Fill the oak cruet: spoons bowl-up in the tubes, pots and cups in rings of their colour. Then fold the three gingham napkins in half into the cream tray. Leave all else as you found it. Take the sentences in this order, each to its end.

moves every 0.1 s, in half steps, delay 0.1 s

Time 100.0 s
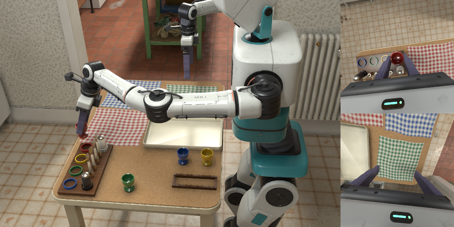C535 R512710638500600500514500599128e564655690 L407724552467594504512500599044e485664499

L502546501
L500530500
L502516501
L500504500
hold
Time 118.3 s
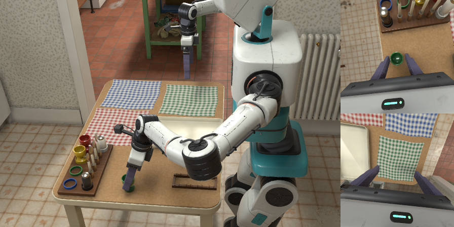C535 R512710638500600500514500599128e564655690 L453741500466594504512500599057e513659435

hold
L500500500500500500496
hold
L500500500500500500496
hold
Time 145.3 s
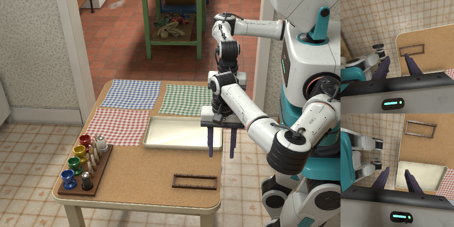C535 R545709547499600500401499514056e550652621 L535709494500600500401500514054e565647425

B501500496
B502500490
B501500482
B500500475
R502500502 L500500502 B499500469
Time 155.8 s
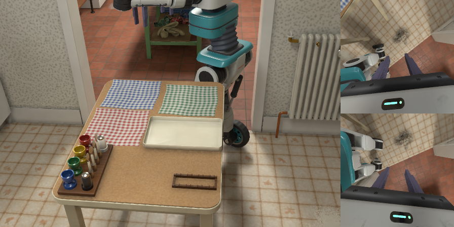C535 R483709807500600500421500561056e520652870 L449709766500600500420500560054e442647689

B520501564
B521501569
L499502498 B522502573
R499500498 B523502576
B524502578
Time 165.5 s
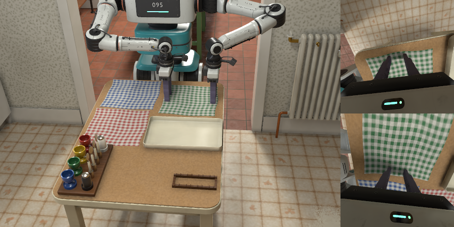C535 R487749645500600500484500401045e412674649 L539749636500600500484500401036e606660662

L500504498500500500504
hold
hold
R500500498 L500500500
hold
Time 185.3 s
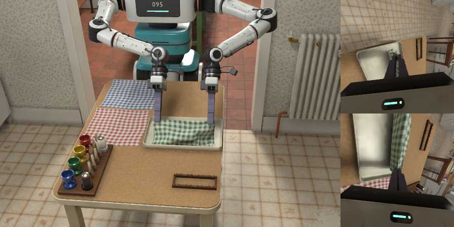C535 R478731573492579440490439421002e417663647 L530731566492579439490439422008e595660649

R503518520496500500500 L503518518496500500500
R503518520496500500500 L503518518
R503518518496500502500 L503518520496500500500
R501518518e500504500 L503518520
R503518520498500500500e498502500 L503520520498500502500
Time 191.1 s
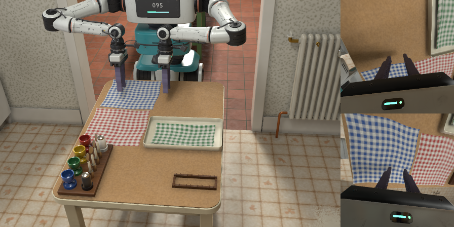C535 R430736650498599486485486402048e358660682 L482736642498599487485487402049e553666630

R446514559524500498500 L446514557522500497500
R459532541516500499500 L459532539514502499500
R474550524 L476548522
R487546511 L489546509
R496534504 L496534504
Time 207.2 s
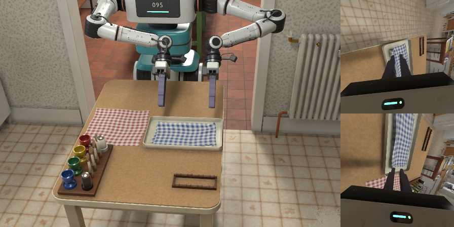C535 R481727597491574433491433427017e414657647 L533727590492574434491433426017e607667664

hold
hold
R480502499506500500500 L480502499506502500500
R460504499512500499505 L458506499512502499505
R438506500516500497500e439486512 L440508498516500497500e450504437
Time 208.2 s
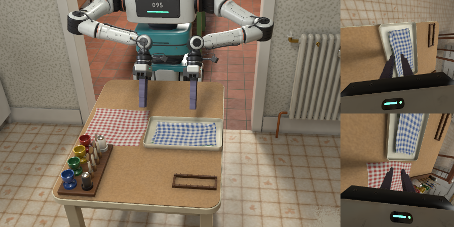C535 R457729597493587452488451413028e390655654 L509729590493588453488452413028e584669641

R420508501524502496500 L420506499522500497500
R420508501522502497503 L422506499522502497503
R422506501522500497500e462494524 L422506499522502497500e453500481
R422506501522500497503 L420506499520502497500
R420506501522502497500 L418506499520500495500
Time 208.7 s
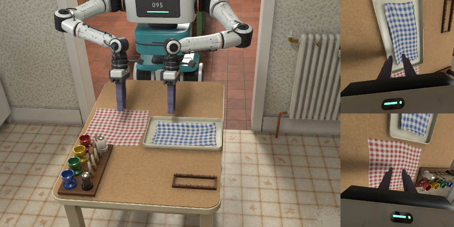C535 R437731597496596471486471405034e379654660 L489731590495596471486471405034e564669632

R420508501522502497503 L418506499522500495506
R420506501522500497500 L422506499522502497500
R422508501522500499500 L424508499520502497500
R432518502520502499500 L432518498518500499500
R446530500516502499500 L446530498514500499500
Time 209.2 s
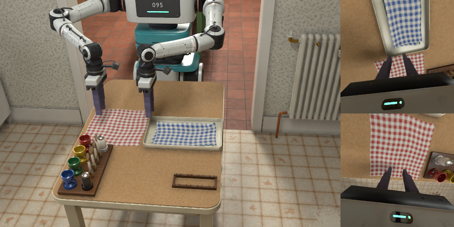C535 R413733598499600494485494401040e373657664 L465734590499600495484495401040e528668630

R468546500e504516496 L470548498508500499500
R486556499502500500503e506520494 L488558497502500500503
R496548500e506520494 L498548496
R500534500 L500532498
R502516500 L500516500
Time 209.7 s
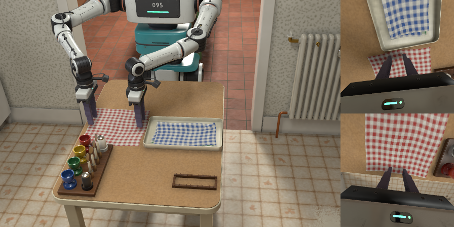C535 R406746598500600500484500401042e374662663 L459746590500600501484501401040e520673633

L500506500498500500503
hold
hold
hold
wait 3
R498504496 L500502494500498500500
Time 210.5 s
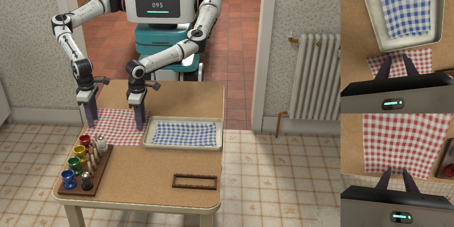C535 R406747598500600500484500401043e374662663 L459747590500600500484500401043e520673633

R499506492 L501504488
R500504494500498500500 L499502492
hold
R500500500500500500500
hold
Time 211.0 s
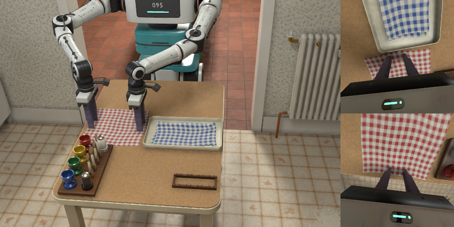C535 R406748597500600500485500401043e375663663 L458748588500600500485500401043e518673634

hold
R500502500 L500504500
R500506500 L500508500502500500500
R500508500 L500508500
R500508500 L500508500
R500508500500500500497 L500508500500500500497
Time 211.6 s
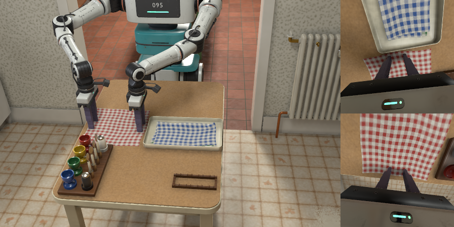C535 R406749597500600500485500401043e376664663 L459749588500600501485501401043e517673634

R500512500 L500510500
R500514500
R500514500500500500509
L500508500
R498512500500500500494 L500508500500500500494
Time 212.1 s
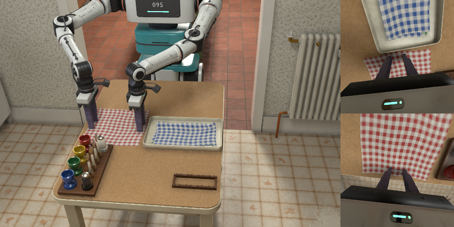C535 R406749597499600500485500401041e376664662 L459749588500600500485500401040e517673634

hold
L500510500500500500494
hold
R500512500500500498504 L500508500500500500494
R498512498500500500494
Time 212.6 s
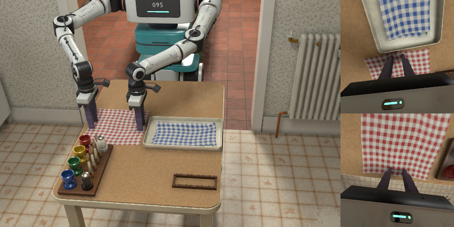C535 R406749597500600500485500401035e376664663 L459749588500600500485500401024e518674634

R498512500500500500500 L500508498502500500494
hold
L500510498500498500494
hold
R498512500500500500494 L502508500500500500496
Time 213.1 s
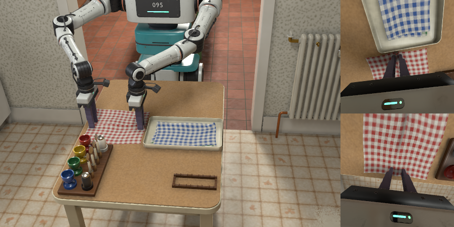C535 R406749597500600500485500401030e376664663 L458749588500600500485500401012e517673634

hold
R498512498500500500494 L500510500502500500497
hold
R498510500500500500494 L502510498
L504508498500500498497
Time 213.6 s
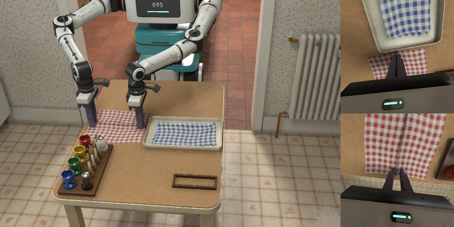C535 R406749597500600500485500401014e376664663 L458749589499600500485500401002e517674634

R498510500500500500495
hold
R498512500500502500497 L502508496500500500504
hold
R498510500500500500497 L504510498
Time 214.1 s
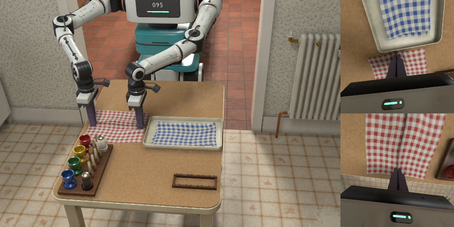C535 R406749597500600500485500401003e376664663 L458749589499600500485500401002e517673634

hold
R498512498
R498512498500500500504
hold
hold
R498510498
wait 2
R498500500500500500490 L504498496500498498490
R498488500 L504486496
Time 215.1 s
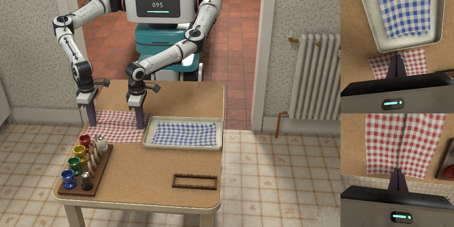C535 R406749597500600500485500401002e375664663 L458749589499600500485500401002e518673634

R498470500 L502468498
R500456500 L500456502
R500452500 L500454500
R498454500 L500456500
R498454500 L500454500
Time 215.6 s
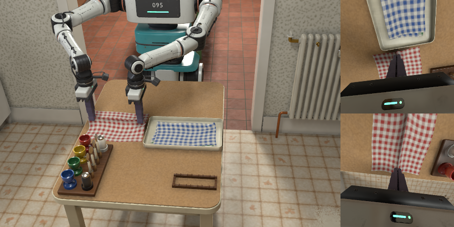C535 R406739597500600500485499401002e374659664 L458739588500600500485500401002e519668632

R500456500 L500454500
R500456500e498474502 L502456500500500498500e500488500
R500456500e498474504 L502456500e496476498
R500454500498500500500e493478508 L500456500498500500500
R500454498496500500500e493480508 L500454498496500500500
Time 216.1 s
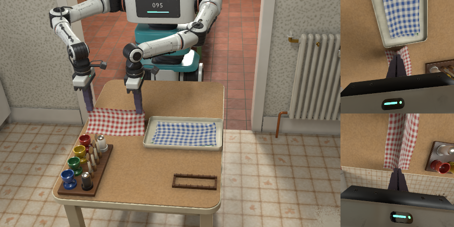C535 R406728597500600500485500401002e373654664 L459727588500600500485500401002e519663632

R500456498496500500500e496480506 L502456498496500500500
R500456498496500500500 L502456498496500500500
R504456498496500502500 L504456498496500500500
R508456497496500502500 L508458497496500500500
R517464489496500502500 L519462491494500502500
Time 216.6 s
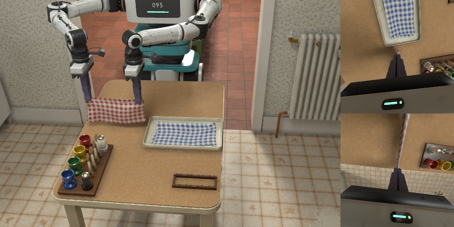C535 R407714596500600495485495401002e372647666 L459713588500600495485495401002e522655631

R527472484494500502500 L529470486494500502500
R535482482492500501500 L535482480492500501500
R539492479490500501500 L539494481490500499500
R542500477490500501500 L541500481490498499500
R541502479492500501500 L541504479492498501500
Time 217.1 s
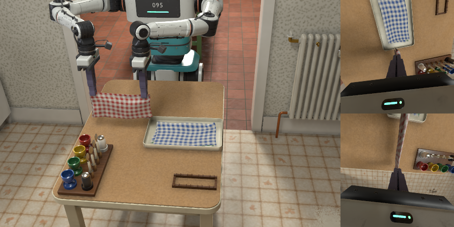C535 R416708591498599488485488402002e377646662 L468708583499599487485487402002e534654629

R539502479492498501500e521492487 L541504479494500502500
R539504479492498499500 L541502479494500500500
R541502479492500499500 L541502479492500499500
R541504479492500501500 L541502479492500501500
R541502479492500501500 L541502481492500501500
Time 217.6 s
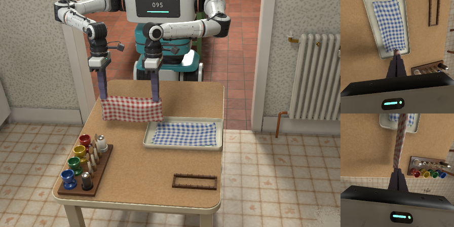C535 R426709586498598481486481403002e383645659 L478708578498598481486481403002e543655628

R539502479492500501500 L541502481492500499500
R539502479490500501500 L541504481492500499500
R541502479492500501500 L541504479492498501500
R541502479492498501500 L541502479492498501500
R541502479492498501500 L541502479494500500500
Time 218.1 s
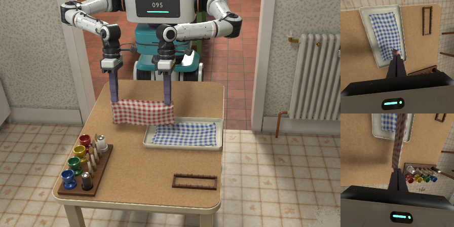C535 R439709579496596473486473405002e393646653 L491709571497596473487472405002e557656630

R539502479492500501500e531494490 L541502481494500500500
R540502479492500499500 L541502481492500501500
R541502479492500499500 L541502481492500501500
R541504479492500501500 L541502479492498501500
R539502479490500501500 L541502479492498501500
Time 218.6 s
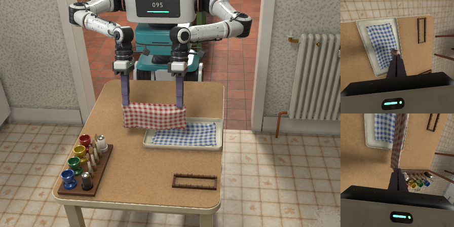C535 R450710573496594466487466407002e402646650 L503710566496594466487466407002e567657632

R539502479490500501500 L541502479492500499500
R539500479492498501500 L541500481492500499500
R541502479492498501500 L541502481492500501500
R541502479492500501500 L543502479492500501500
R541502479492500501500 L543502479492500501500
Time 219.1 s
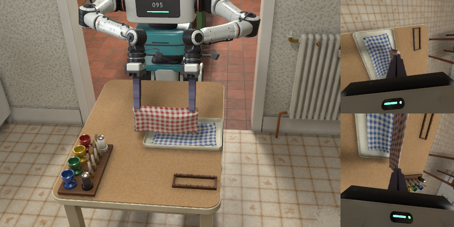C535 R462711567495591459488459410002e413647647 L514710560495591459488459410002e576659636

R539502479492500501500 L541500481492498499500
R539502479492500501500 L539500481492498499500
R537500480492500501500 L537502480492500501500
R533500484492500499500 L535502482494500502500
R523500487494500500500e522498501 L525500488496500500500
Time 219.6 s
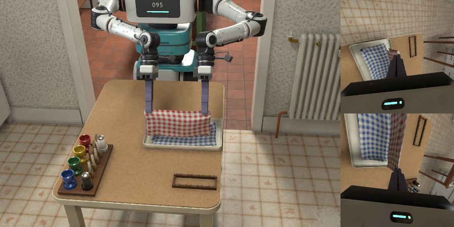C535 R473711561494588453489452413002e425649646 L525711555494588453489452413002e583660640

R515500491e518496503 L516500493496498500500
R506500496498500500500 L508500497
R502500498
hold
hold
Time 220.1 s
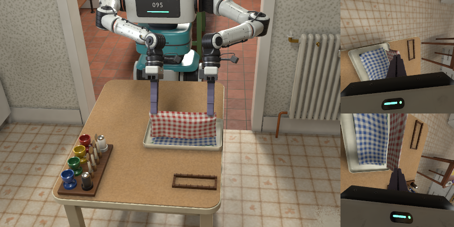C535 R476711560494587451489450414002e427649647 L528711553495587451490450414002e584660640

hold
hold
hold
hold
hold
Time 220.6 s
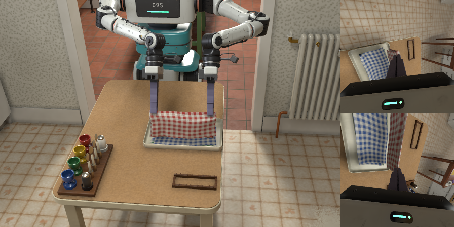C535 R476711560494587451489450414002e427649647 L528711553495587451490450414002e584660640

hold
hold
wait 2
R500502500 L500502500
R500506502 L502508500
R502514502498500502500 L502514500498502500500
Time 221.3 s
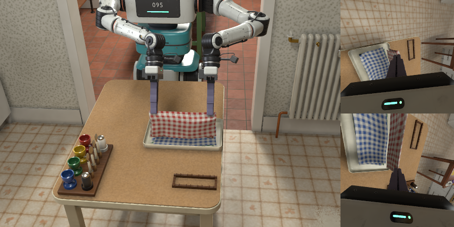C535 R476711560494587451489450414002e427649647 L528711553495587451490450414002e584661640

R502520502496500502500 L502520502496502500500
R502524504496498502500 L502526504496500500500
R501526508496500502500 L500526506496500502500
R501526510 L501526508496500502500
R503522514496500500500 L501524514496500502500
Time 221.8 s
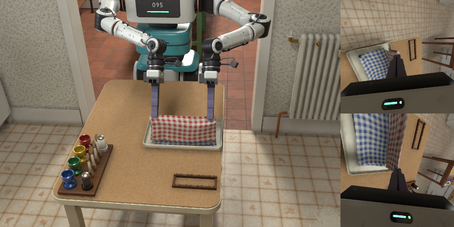C535 R476718561493585448489447416002e425652646 L529717554494585448489448416002e587664642

R503518516494498502500 L501520516494500500500
R501518520496500502500 L503518520494500500500
R503518522496500500500 L503518520496500502500
R503516522496500500500 L503516520496500502500
R503516520496500502500 L503516520496500500500
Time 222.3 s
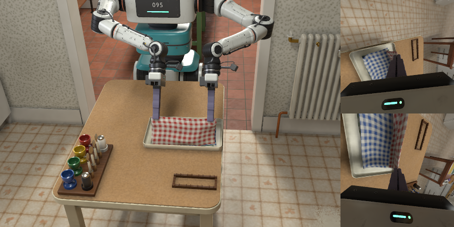C535 R477723566493582444490443418002e421653646 L529723559493583444490444418002e591667647

R503518520496500502500 L503516520496500500500
R503518520496500500500e494498500 L503518522496500500500
R501516520496500500500 L503518522496500502500
R503516520496500502500 L503518520496500502500
R503518520496500502500 L503520520496502500500
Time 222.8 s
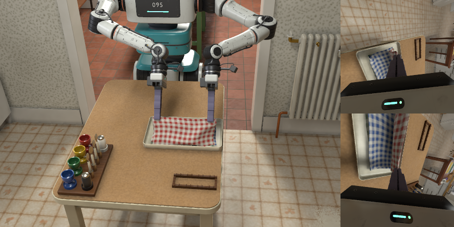C535 R478727572493580440490440421002e419653646 L530727565492580440490440421002e595669651

R503518520 L505518518496500500500
R503518520496500500500 L503518520496500502500
R503518520 L503518520496500500500
R501518520496500502500 L503518520496500500500
R501518518496500502500 L503516520496500500500
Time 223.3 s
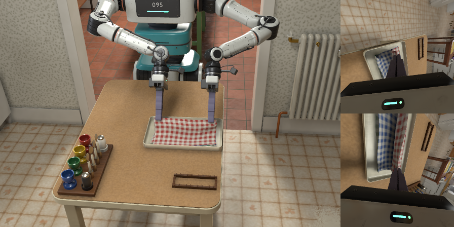C535 R479732578492578438491437423002e418656646 L531733571492578437490437423002e599671654

R503518520496500500500 L503516520496500500500
R503516522 L503518520
R503516522498500500500 L503516522498500502500
R503516520496500502500 L503516522496500502500
R503514520 L503514520
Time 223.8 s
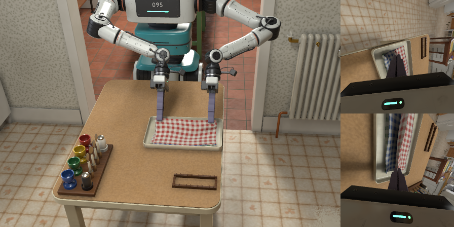C535 R479737584492576435491435425002e418658646 L531737577491576435490435425002e601673658

R503512518498500500500e502498500 L503512518498500500500
R501510514 L503508512
R501506508 L501508508
R500502504
L500500502498500500500
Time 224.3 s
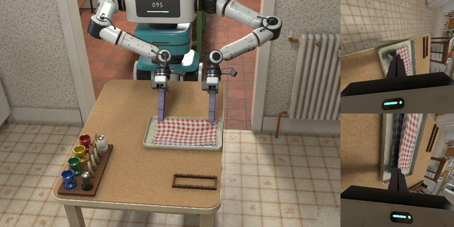C535 R480740587492575434491434426002e418658646 L532740581491575434490433426002e602674660

R500500500
L502500498
hold
R500500500498500500500
hold
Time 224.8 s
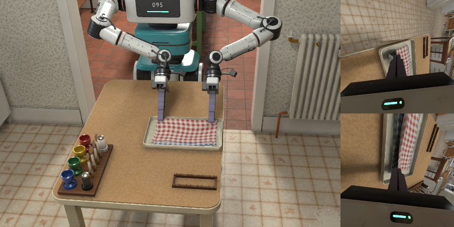C535 R480740587492575434491433426002e418659646 L532740580491574433490433427002e603674660

hold
hold
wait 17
R500500504 L500500504
R501500508498502502500 L501500510498498500500
R501500510496502502500 L503500510
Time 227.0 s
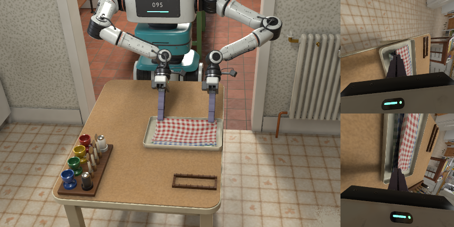C535 R480740588491574433491433427002e419659646 L532740581492574433490432427002e603674661

R503500510496502500500 L501500510
L500500506
L500500502498500500500
hold
hold
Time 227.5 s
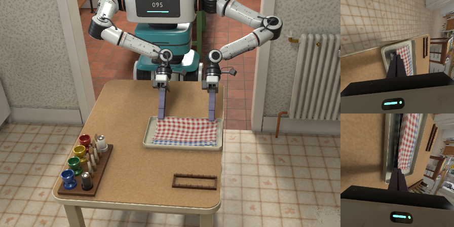C535 R480740590491573432490431428002e419659646 L532740583492573432491432428002e603674661

R500500500500500500515 L500500500500500500515
hold
hold
hold
hold
hold
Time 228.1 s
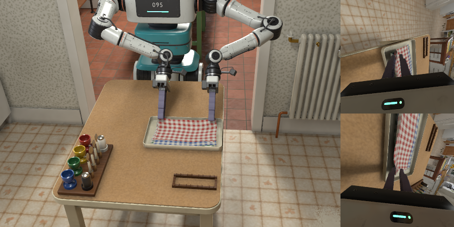C535 R480740589491573432490431428017e419659646 L532740583492573432491432428017e603674661

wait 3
R500494506 L502494506
R501488512 L501488512
R503480518 L501480516
R503476522 L503476520
R503474522 L503474522
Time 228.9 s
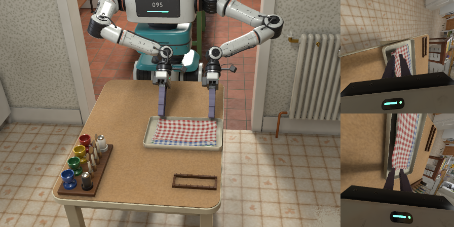C535 R481736593491573432490431428017e418657646 L533736586492573432491432428017e605673663

R503472520 L503472520
R503472518500500500500 L503472518
R501472516 L503472518
R501474516 L503472516
R501476514 L501476514
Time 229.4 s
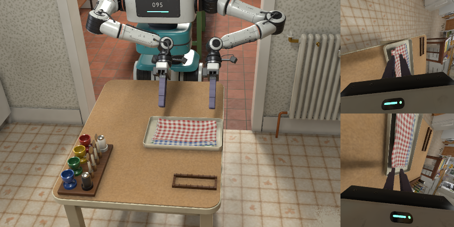C535 R481728599491573432490431428017e417652646 L533728592492573432491432428017e608669666

R501482510 L501482508
R502488506 L500488506
R502494502 L500494502
hold
L500500500
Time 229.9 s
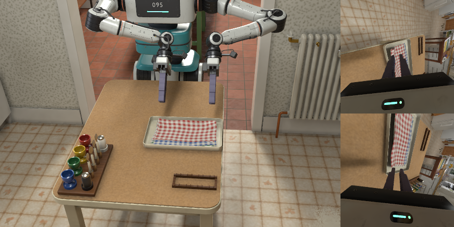C535 R481725600491573432490431428017e417651647 L534725593492573432491432428017e608668667

hold
R498500502500500500509 L500500500502500500509
R491494507504500500500 L502494502504500500500
R483486513506500498526e478478505 L504486506506500500526
R475478520510500499500e470474506 L505478510510500499500
R468472528514500499528 L507472513514500499540
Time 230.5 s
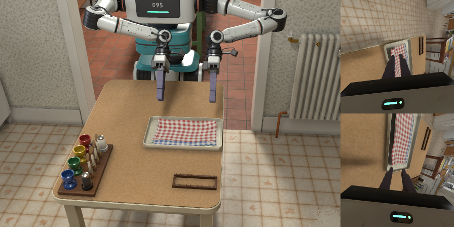C535 R478722603491576435490435425043e412647647 L534722595492576436490436424017e609666667

R466470528514500499500 L507470513514500499540
R466472528514500499516 L507472514514500497540
R466472528514500497500 L507472514514500497540
R464470528514500497517 L507472513514500499540
R466472528516500499500 L507470513514500499535
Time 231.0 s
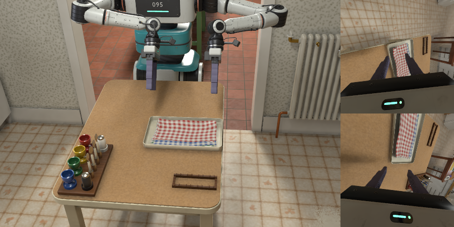C535 R468714611494584446489446417093e399642651 L536714598493585447489447416057e609662666

R466470528514500499516 L509470515514500499540
R466470528514500499500 L507470513514500499540
R466472528514500499513 L507472513514500497540
R468474526514500499500 L507474511512500497540
R472476522512500499506 L505478510510500499527
